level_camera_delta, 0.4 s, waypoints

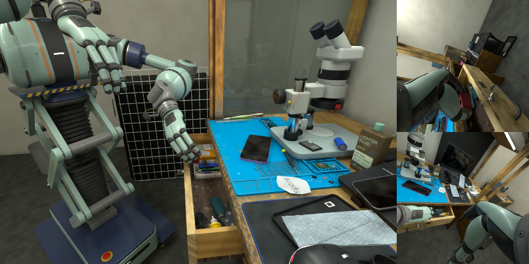R -205 81 447, 0 100 0, 77 0 -64, 96, tips 15 -12 123, 21 106 124, 4 106 125, -13 107 122. L -30 305 510, 56 82 -9, -1 11 99, 35, tips 15 -21 124, 21 -73 126, 4 -70 125, -12 -66 122. Camera 428, -1 41 91, 100 3 0

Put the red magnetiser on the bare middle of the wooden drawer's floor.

R500501499 L543566493500500500485t502484497i499512498m500504499r500500500
